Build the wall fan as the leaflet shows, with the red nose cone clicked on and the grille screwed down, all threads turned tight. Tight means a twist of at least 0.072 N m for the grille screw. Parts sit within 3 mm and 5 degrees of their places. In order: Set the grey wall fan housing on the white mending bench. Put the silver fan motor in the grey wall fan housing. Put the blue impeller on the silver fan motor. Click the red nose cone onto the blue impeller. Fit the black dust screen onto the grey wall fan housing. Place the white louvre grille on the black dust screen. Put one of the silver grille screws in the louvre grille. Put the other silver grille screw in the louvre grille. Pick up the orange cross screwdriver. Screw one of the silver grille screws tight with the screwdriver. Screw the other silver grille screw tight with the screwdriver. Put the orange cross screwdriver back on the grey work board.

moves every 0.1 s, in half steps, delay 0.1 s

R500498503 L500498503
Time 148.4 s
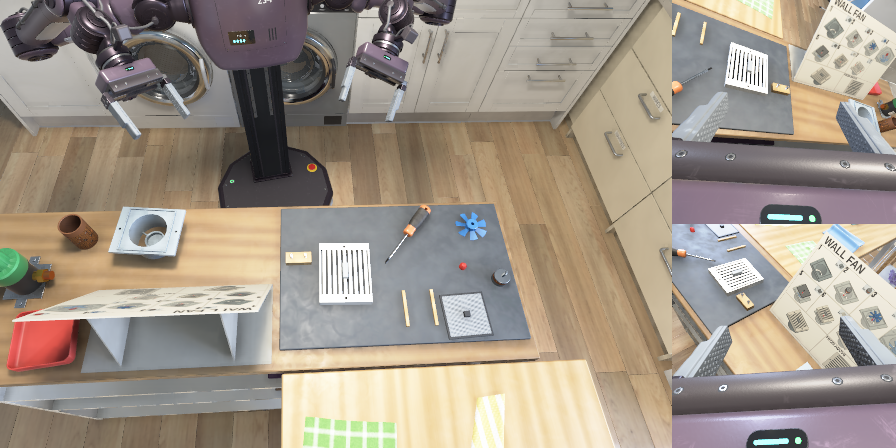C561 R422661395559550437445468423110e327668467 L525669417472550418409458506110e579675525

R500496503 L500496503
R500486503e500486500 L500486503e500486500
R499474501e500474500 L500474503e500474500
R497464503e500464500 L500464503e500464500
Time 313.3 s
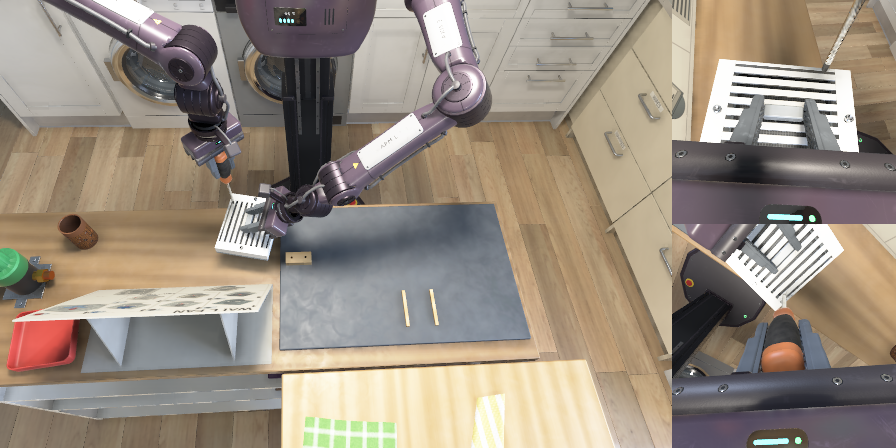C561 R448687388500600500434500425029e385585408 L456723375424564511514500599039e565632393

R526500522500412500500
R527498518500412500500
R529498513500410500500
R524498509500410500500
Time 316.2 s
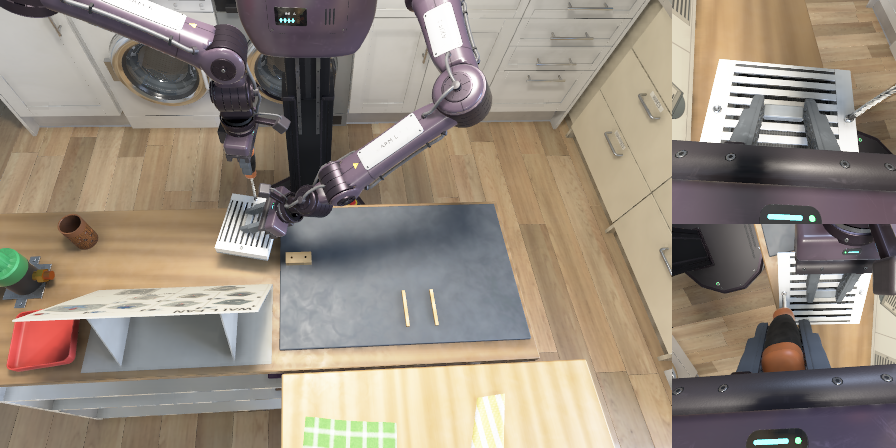C561 R461690393500600500482500402029e395587398 L456723375424564511514500599039e564632393

R499504501499610499500
R499504501499610499500e493514499
R499504501500610497500
R499504501500610500500
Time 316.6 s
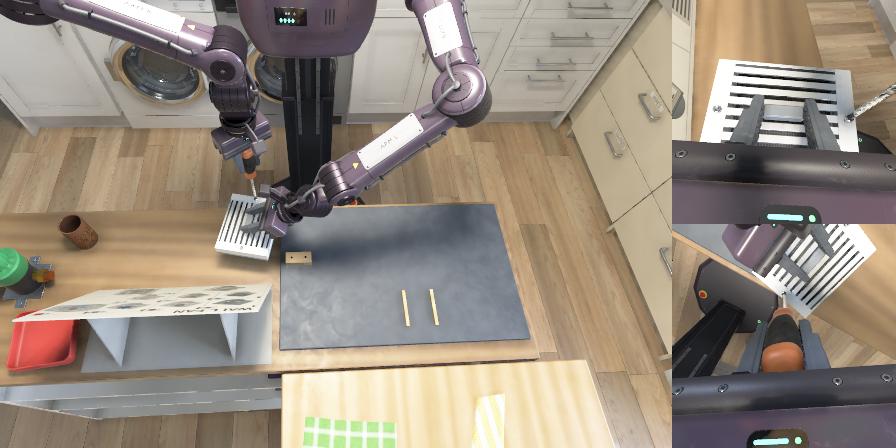C561 R460690392500600500415499447029e394590398 L456723375424564511515500599039e564632393

R499504501500610500500e497516497
R499504501500610500500
R497504503499610499500e494514500
R499504504499610499500
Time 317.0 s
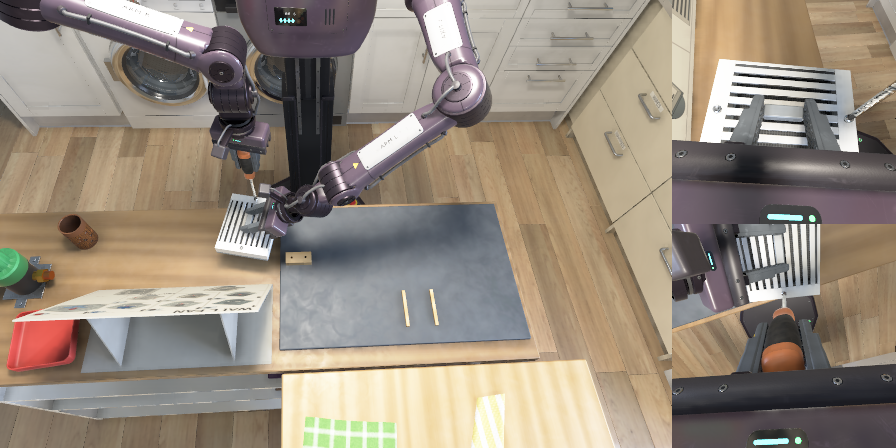C561 R460690392499600500404499527029e393593398 L456723375424564511515500599039e564632393

R499504504499610499500
R500504503501610499500e497510500
R500504503501610499500e504488501
R502504504499612499500
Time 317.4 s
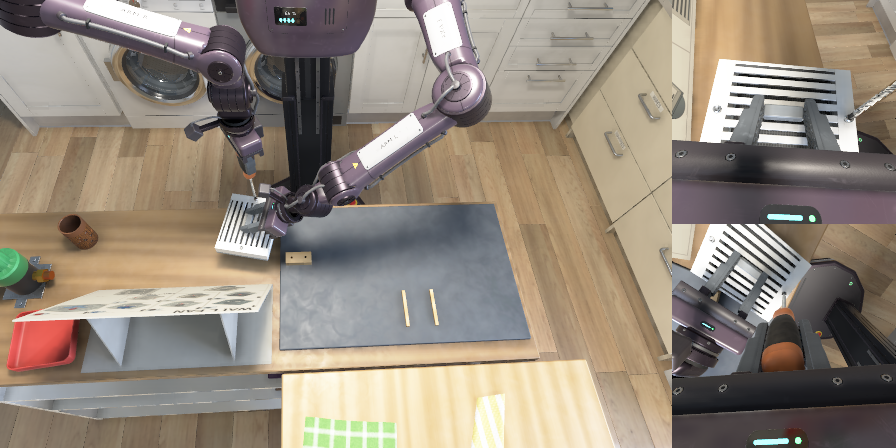C561 R460690393500600500455500589029e392595398 L456723375424564511515500599039e564632393

R500504506499610499500e500508500
R500504503500610497500
R500504503501610499500
R502504504500610500500e501510496
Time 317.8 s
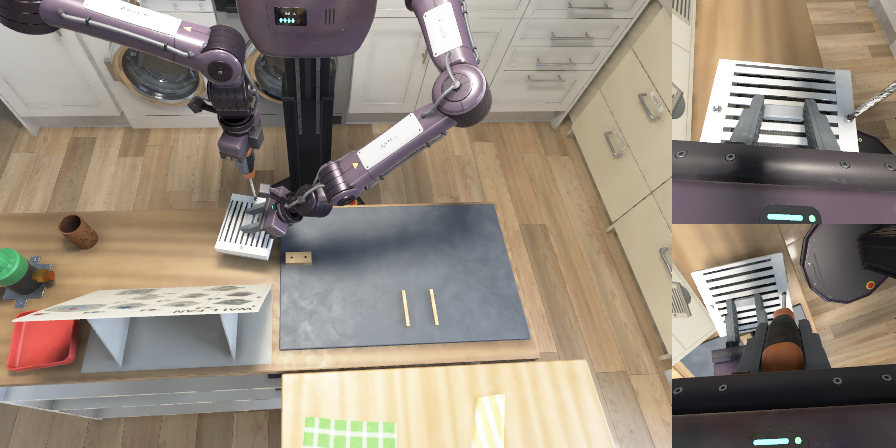C561 R459690393500600500545500589029e391596398 L456723375424564511515500599039e564632393

R502504504500586500500
R502504504500542500500
hold
hold
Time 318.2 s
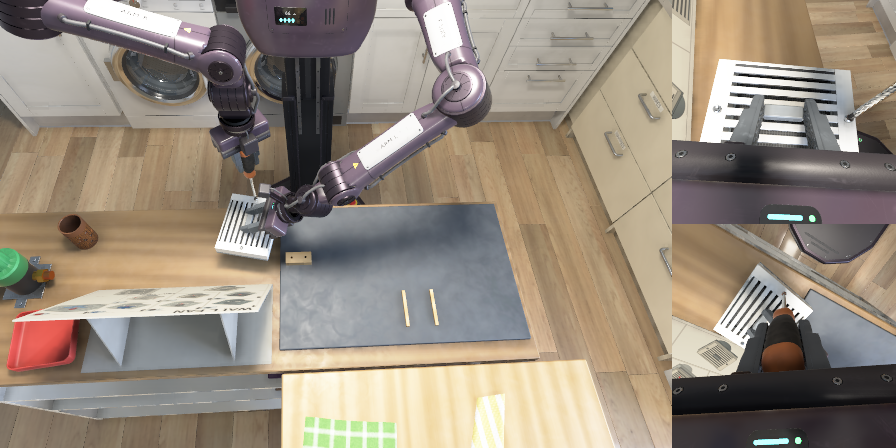C561 R460690393500600500581500558029e391596398 L456723375424564511514500599039e564632393

R500496503e501492501
R500490503500494500500e502478504
R501490501500456500500e504472504
R500494500500416500500e506478503
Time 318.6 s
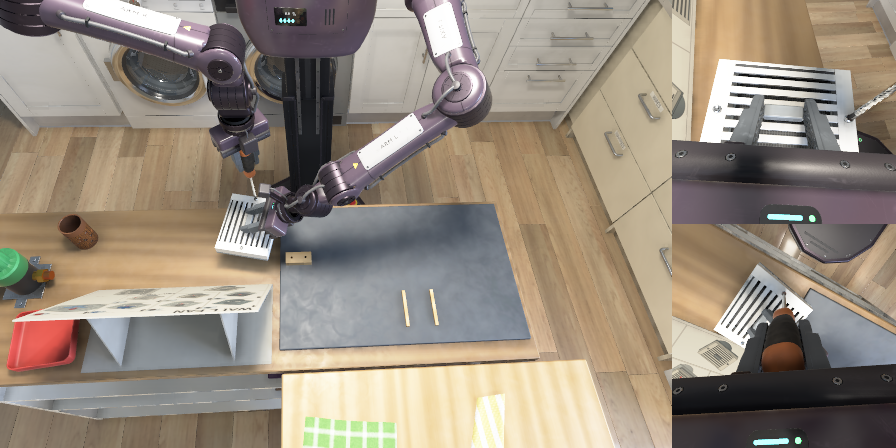C561 R460689393500600500580500559029e392594399 L456723375424564511514500599039e564632393

R499498499500400500500
R499498499500398500500
R500498500500398500500e507488501
R501498501500398500500
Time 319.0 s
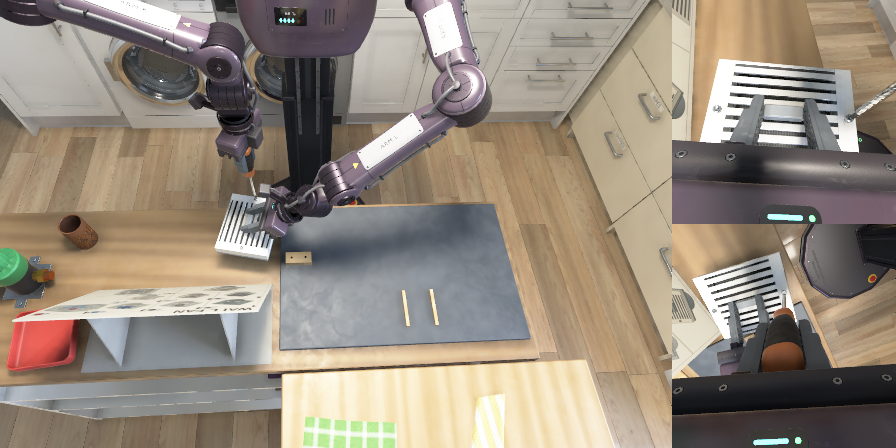C561 R459689393500600500523500597029e392591399 L456723375424564511514500599039e564632393

R501498501499396501500
R500500500500396500500
R501500499500396500500
R503498500499396499500
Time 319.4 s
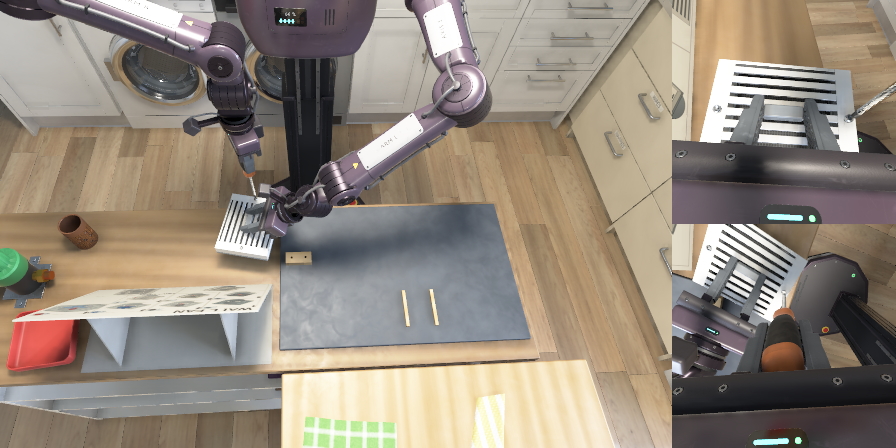C561 R460689393500600500446500584029e393589399 L456723375424564511514500599039e564632393

R501498501499396499500
R501498501500398500500e508486500
R501498501500398500500
R503498503500396500500
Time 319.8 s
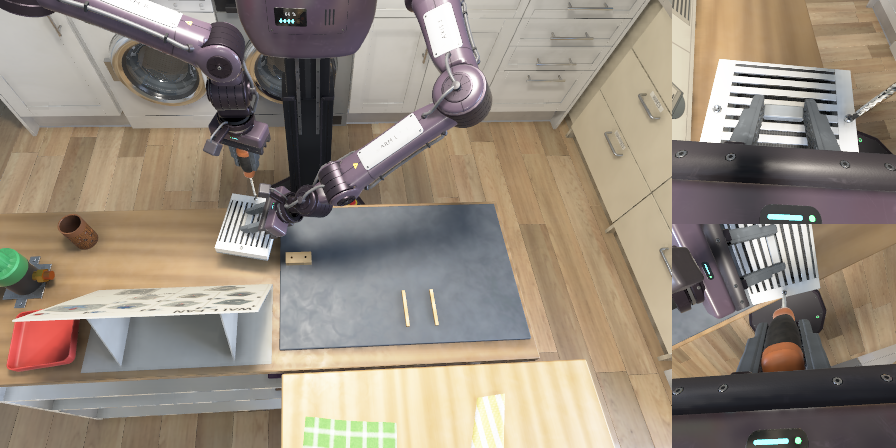C561 R460689392500600500401500511029e394586400 L456723375424564511514500599039e564632393

R503500503500396500500e513486498
R503500503500396500500
R503498503500396500500
R502498504500398500500e510486501
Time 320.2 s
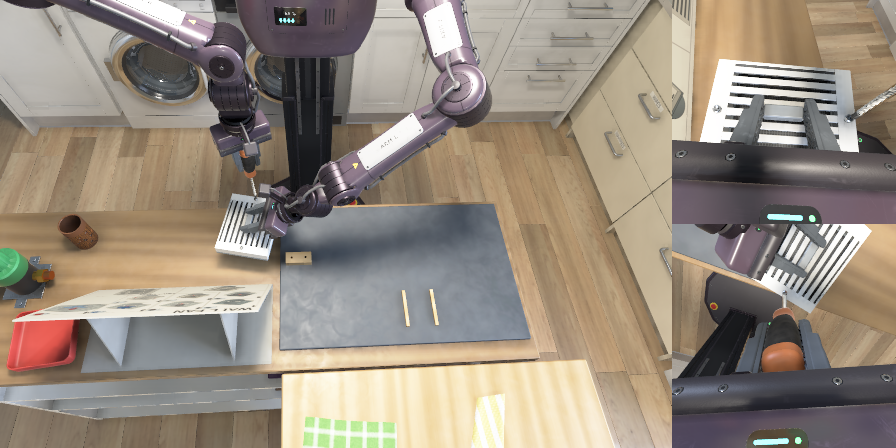C561 R461689392500600500423500436029e396583400 L456723375424564511514500599039e564632393

R500498503500398500500
R500498503500396500500
R500500506500396500500
R500500506500396500500
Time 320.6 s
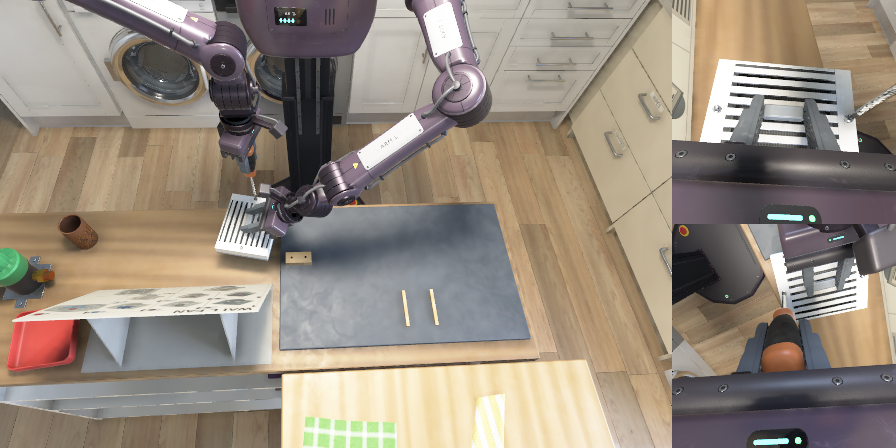C561 R461689393500600500492500400029e398580400 L456723375424564511514500599039e564632393

R500498503500396500500e494512497
R500500503500404500500
R499506501500442500500
R499510501500488500500
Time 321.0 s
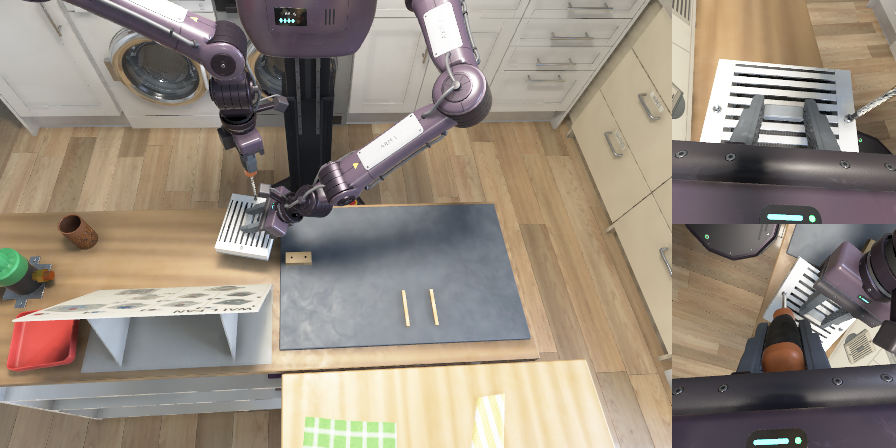C561 R461689393500600500556500417029e397582400 L456723375424564511514500599039e564632393

R500508503500540500500
R501502501500584500500
R501502501500602500500
R500502500500604500500
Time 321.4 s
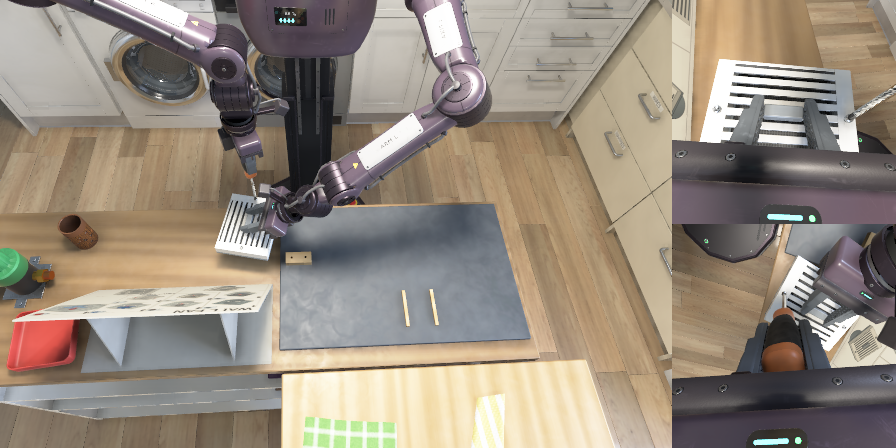C561 R461690393500600500534500406029e397584399 L456723375424564511514500599039e564632393

R500502500500604500500e496516496
R500502500500606500500
R499502501499606499500e493514499
R499502501499606499500
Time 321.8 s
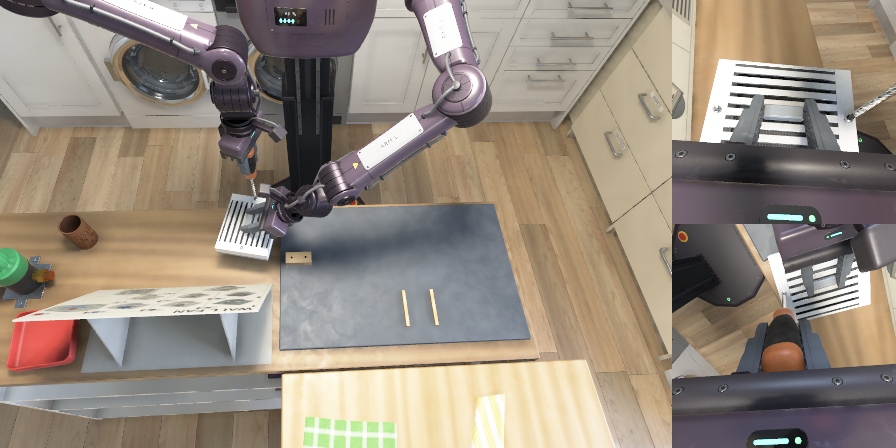C561 R461690393499600500449500414029e395588398 L456723375424564511514500599039e564632393

R499502501500606500500
R500502500501606499500e496514499
R499502501501606499500
R499502501500606500500e499504499
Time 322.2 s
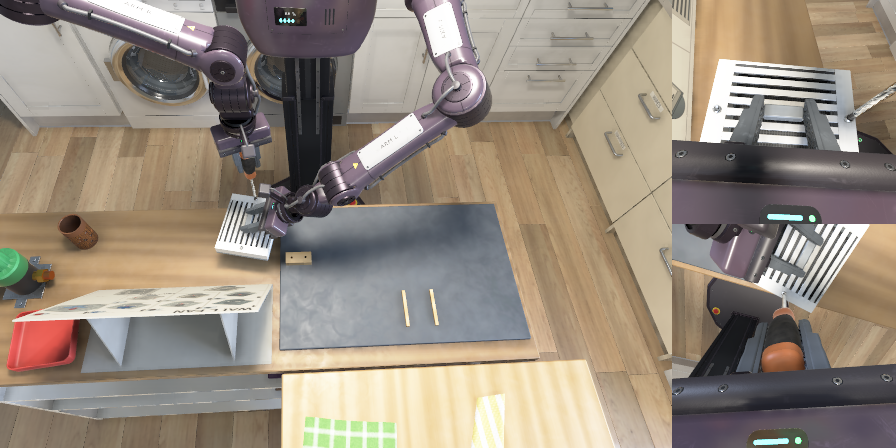C561 R460690392500600500403500477029e394591398 L456723375424564511515500599039e564632393

R500502503500604500500
R499502504500604500500e497508500
R499502504499606499500
R499502504499606499500
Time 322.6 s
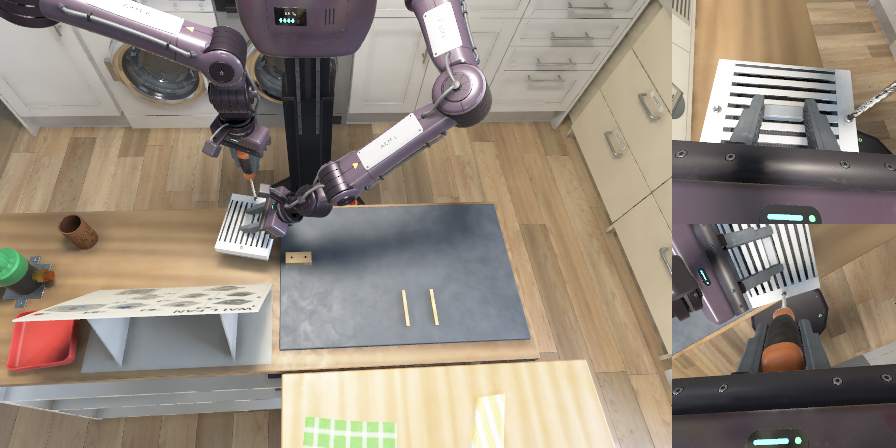C561 R460690392499600500415500553029e393592399 L456723375424564511515500599039e564632393

R500502503501606499500e496512499
R500502503501606499500
R502502504500604500500
R502502504500604500500e497512497
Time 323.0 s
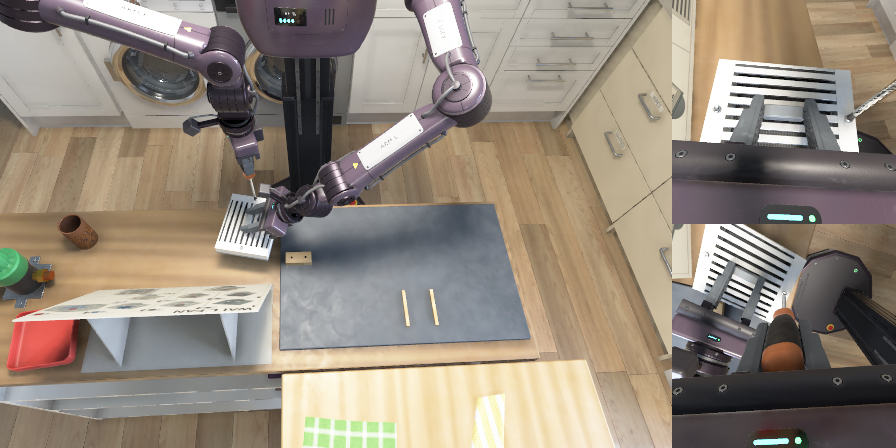C561 R459690393500600500480500598029e392594398 L456723375424564511515500599039e564632393

R500502503499606499500
R502502504499604499500e497502500
R502502504499604499500
R503502503500598500500e497506497
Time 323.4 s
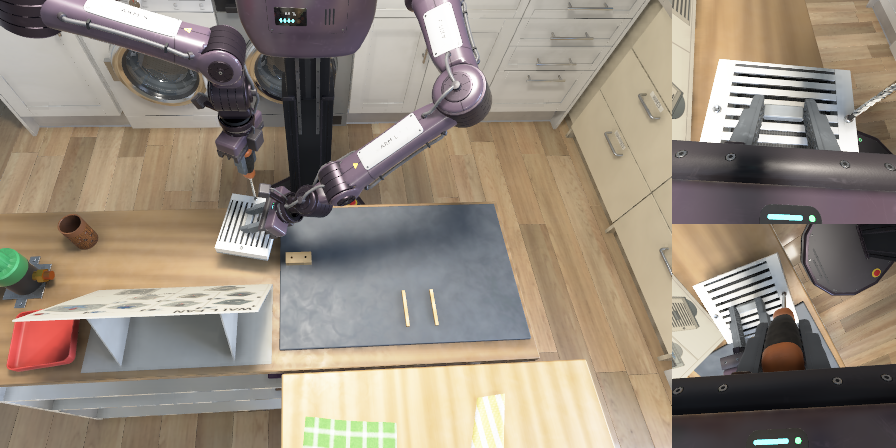C561 R460690393499600500555501583029e392595398 L456723375424564511514500599039e564632393

R501502501501562499500
hold
hold
hold
